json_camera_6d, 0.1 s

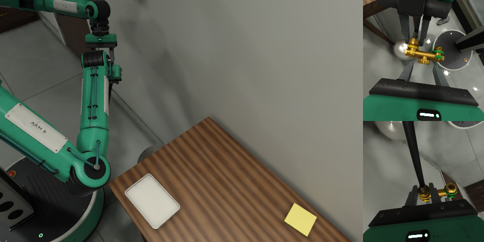R -276 -158 1100, 0 15 99, -100 2 -1, 30. L -313 -227 1132, 0 91 42, -100 1 -1, 53. Camera 891, 0 -62 -78
{"right": {"position": [-0.276, -0.158, 1.100], "rotation": [0.019, 0.989, -0.147, -1.000, 0.018, -0.008], "gripper": 0.030}, "left": {"position": [-0.313, -0.227, 1.132], "rotation": [0.009, 0.425, -0.905, -1.000, 0.007, -0.006], "gripper": 0.053}}

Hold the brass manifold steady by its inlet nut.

{"right": {"position": [-0.275, -0.158, 1.099], "rotation": [0.019, 0.990, -0.138, -1.000, 0.017, -0.009], "gripper": 0.017}, "left": {"position": [-0.312, -0.212, 1.138], "rotation": [0.004, 0.422, -0.906, -1.000, 0.011, 0.001], "gripper": 0.046}}
